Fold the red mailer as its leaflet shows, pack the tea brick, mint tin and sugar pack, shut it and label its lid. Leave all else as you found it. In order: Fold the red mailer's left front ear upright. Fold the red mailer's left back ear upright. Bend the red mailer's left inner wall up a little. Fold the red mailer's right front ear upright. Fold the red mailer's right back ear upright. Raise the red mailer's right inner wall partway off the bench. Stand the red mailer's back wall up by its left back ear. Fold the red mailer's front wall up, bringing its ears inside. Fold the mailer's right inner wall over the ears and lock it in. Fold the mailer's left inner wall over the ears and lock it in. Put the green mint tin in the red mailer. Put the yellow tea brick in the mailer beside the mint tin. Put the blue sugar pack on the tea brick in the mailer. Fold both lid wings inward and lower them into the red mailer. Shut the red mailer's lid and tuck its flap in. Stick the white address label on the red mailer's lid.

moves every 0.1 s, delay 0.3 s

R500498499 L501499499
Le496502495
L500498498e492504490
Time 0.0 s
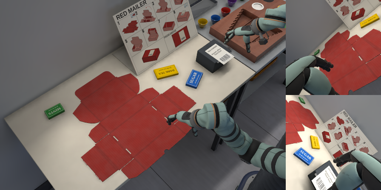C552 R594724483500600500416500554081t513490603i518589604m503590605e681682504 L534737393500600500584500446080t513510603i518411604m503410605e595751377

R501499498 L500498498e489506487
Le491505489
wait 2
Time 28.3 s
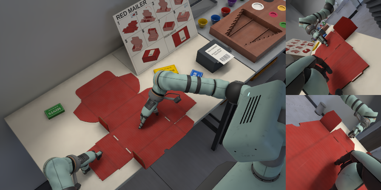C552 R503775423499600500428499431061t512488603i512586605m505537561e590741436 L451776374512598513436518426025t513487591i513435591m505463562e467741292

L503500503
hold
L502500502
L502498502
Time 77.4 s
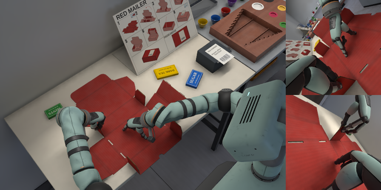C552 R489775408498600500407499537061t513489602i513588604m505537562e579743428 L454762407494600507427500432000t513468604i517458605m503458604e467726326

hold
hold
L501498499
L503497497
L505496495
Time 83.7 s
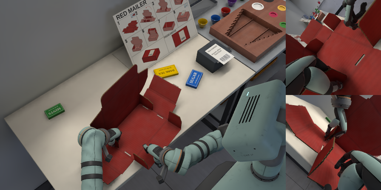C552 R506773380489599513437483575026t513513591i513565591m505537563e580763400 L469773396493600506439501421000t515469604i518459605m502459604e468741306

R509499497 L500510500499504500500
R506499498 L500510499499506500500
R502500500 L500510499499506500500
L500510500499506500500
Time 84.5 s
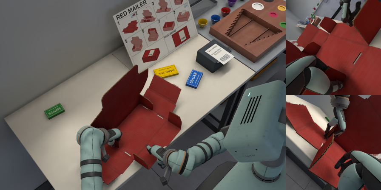C552 R509773380489598514437482575026t513513591i513565591m505537563e582765399 L470773396493600507431501428000t515469604i518459605m502460604e469740308

hold
hold
R503499508500495500500 L500510499500495500500
R505499515500490500500e507487538 L500510500500490500500
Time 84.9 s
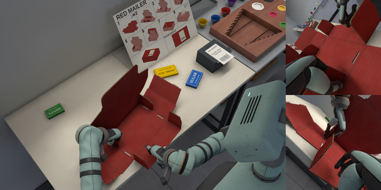C552 R509773380489598514437482575026t513513591i513565591m505537563e582765399 L470773396494600507427500432000t516468604i518459605m502461604e468739310

R506499518500488500500 L500510500499489500500
R506499517499489500500 L500510499499489499500
R504503511499493500500 L500510499500493499500
R501507504 L500510499500497500500
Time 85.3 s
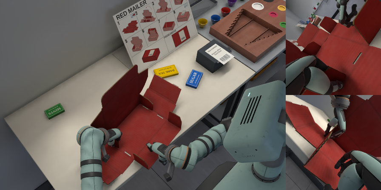C552 R510773384487598513430482569026t513513591i513565591m505537563e584762407 L470773396493600507434501425000t515469604i518459605m502460604e468740308

R500508501
R499507500
R497504502
R495501504
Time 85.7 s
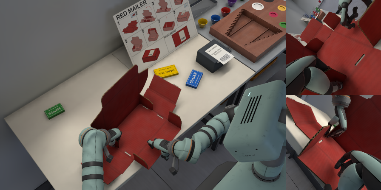C552 R512775387486598511424482562026t513513591i513565591m505537563e587757418 L470773396493600507440501420000t514469604i518459605m502459604e468741306

R496499504
R497499503
hold
R500498501
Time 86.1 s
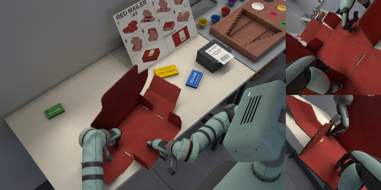C552 R510777388486598511424482563026t513513591i513565591m505537563e587756419 L470773396493600507440501420000t514469604i518459605m502459604e468741306

R500496501e498498501
R499495501e497497501
R499494501t500501499e497499500
R499492500t500502499e497499499
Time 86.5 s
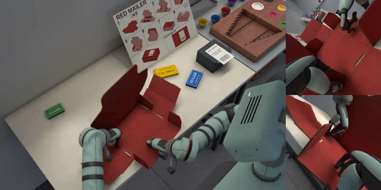C552 R510777389486598511424482563026t513512591i513565591m505537563e587756419 L470773396493600507440501420000t514469604i518459605m502459604e468741306

R498491501
R498489502t500501500
R497487503t500499500
R495486504
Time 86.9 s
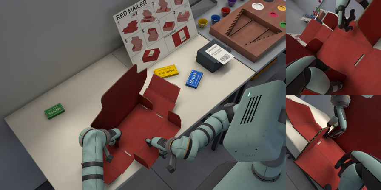C552 R510774389486598511424482563025t513513590i513565591m505537563e586755419 L470773396493600507440501420000t514469604i518459605m502459604e468741306

R493485505
R492485506
R490485508
R488486510e489489506
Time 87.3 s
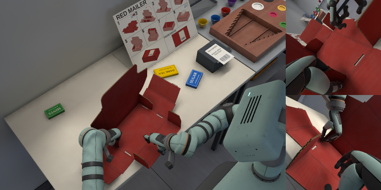C552 R508769390486598511424483563026t513513590i513565591m505537563e584755419 L470773396493600507440501420000t514469604i518459605m502459604e469741306

R486489511e489486508
R485492512 L500510499500500501500
R485496512 L501510499503500505500
R487499510500500500500 L502510498506500510500
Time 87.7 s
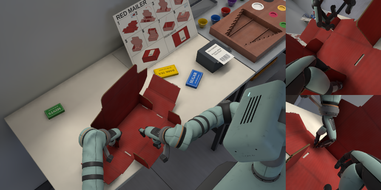C552 R503763394486598511424483563026t513513590i513565591m505537563e580752420 L470773396493600507440501420000t514469604i518459605m502459604e468741306

R493499506 L502510498508500513500
L501510498508501513500
L501510498508501513500
L501511498509500514500
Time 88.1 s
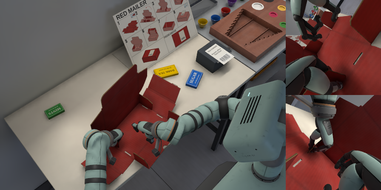C552 R497761398487599511424483563026t513513590i513565591m505537563e576747422 L470773396482597513440500420000t514469604i518460605m502459604e469742304

L500511498509500514500e514519486
L500511498508500513500e515519487
L500511498508500513500
R499498500500499500500 L500511498508500513500
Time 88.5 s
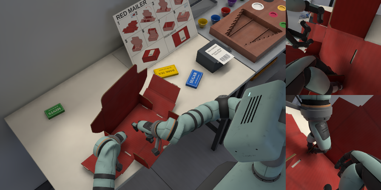C552 R497761398486598511424483563026t513513590i513565591m505537563e576747422 L470773396463589526440499420000t514470605i517461604m502460604e472747298

R500490500501494501500 L499510498504500508500
R502481500501488502500 L498510499
R503478503501485502500 L498510500499500501500
R504480508501483502500e514480525
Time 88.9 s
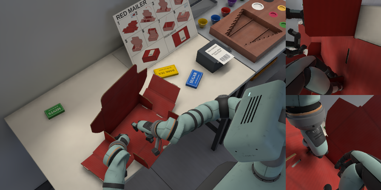C552 R497761398486598511423482561026t513513590i513565591m505537563e576746423 L471773396448577537440498420000t513471605i517461604m502461604e477754292

R505484515501483502500
R507487520501483502500
R508489522501483502500
R508489523501483502500
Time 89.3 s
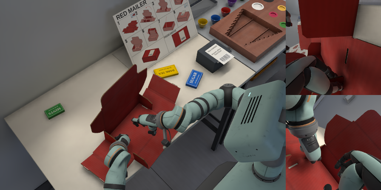C552 R498752401480598509411478541026t513513590i513565591m505537563e580740431 L471773396447576537440498420000t513471605i517462604m502461604e478754292

R508489524501483503500 L497509499
R508490523501483503500
R508490523501483502500
R508490523501484502500
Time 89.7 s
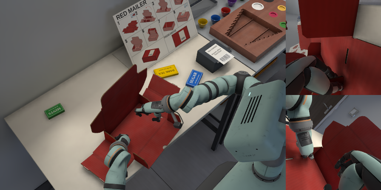C552 R501747410475597505405475516026t513513590i513565591m505537563e593733441 L471773396447576537440497420000t513471605i517462604m502461604e478754292

R507490522501484502500
R506491520501485502500
R503493513501491502500
hold
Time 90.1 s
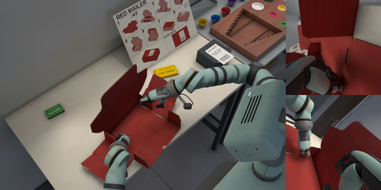C552 R505743421471596500405471492026t513513590i513565591m505537563e605726447 L471773396447576537440497420000t513471605i517462604m502461604e478754292

hold
hold
hold
R499500499
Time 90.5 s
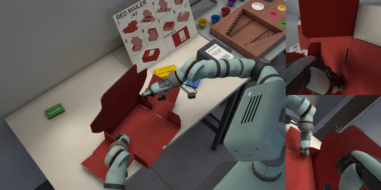C552 R506740425469595497407469481026t513513590i513565591m505537563e610723449 L471773396447576537440497420000t513471605i517462604m502461604e478754292

R498500498
hold
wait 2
R500502488500506500500 L497509500496500495500
R501503476500512501500 L496509500492499489500
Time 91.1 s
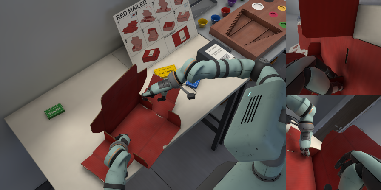C552 R506741425469595497407469481026t513513590i513565591m505537563e610723449 L471773396447576537440497420000t513471605i517462604m502461604e478754292

R501503470500515502500 L496509500490499487500
R501504468500517502500 L496509500490499487500
R501506468500517502500 L496509500490499487500
R501508470499517502500 L496509500490500486500
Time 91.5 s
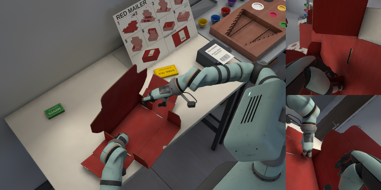C552 R507742418468595501406468492026t513513590i513565591m505537563e609725448 L471773396455584532440498420000t513471605i517462604m502461603e475752294

R500511471499517502500 L496509500490500486500
R500514472500517502500 L496510500490499487500
R501517473500517502500 L496510501490499487500
R500519474500517502500 L497510501491499487500
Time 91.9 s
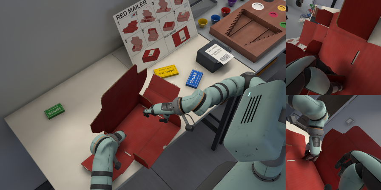C552 R508745405466594509408465517026t513513590i513565591m505537563e600735442 L470773396474595519440500420000t513471605i517462604m502461603e471746299

R500520476500517502500 L498510500494499491500
R500522476500517502500
R501528478500516501500e493525462 L499510499
R501535481500513501500
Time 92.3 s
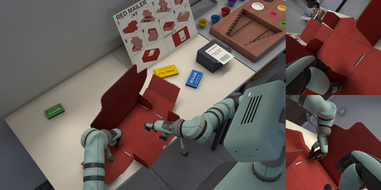C552 R508753393466592518417462540026t513513590i513565591m505537563e590750428 L470773396491599507441500419000t512470605i517461604m502461603e468741305

R500535489501507501500
R500529497
R500516501
hold
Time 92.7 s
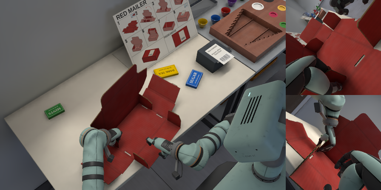C552 R509766384468591525428460557026t513513590i513565591m505537563e588762411 L470773396492600506442500419000t512470605i517461605m502460603e468740306

R500500500
hold
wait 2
R500499501
hold
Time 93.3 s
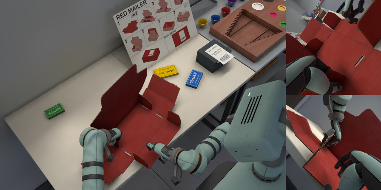C552 R509773384468591525429459557026t513513590i513565591m505537563e590763411 L470773396492600506442500419000t512470605i517461605m502460604e468740306

R500499501
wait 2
R500505501e500498503
R501511501e501498505
R501513501e502498504
R500511501
R496506504
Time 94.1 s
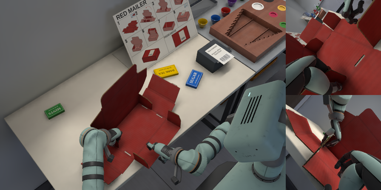C552 R509773384468591525429459557026t513513590i513565591m505537563e590762412 L470773396492600506442500419000t512470605i517461605m502460604e468740306

R493502505
R493499505
R494497504499500499500
R497495503498500498500
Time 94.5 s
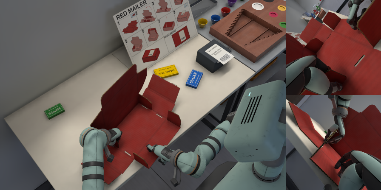C552 R508778385468591526429459557026t513513590i513565591m505537563e591761414 L470773396492599506442500419000t512470605i517461605m502460604e468740306

R499492503497500497500
R500490504497500496500t501501500
R500488505496500495500t502501500
R499486507496500495500e495498501
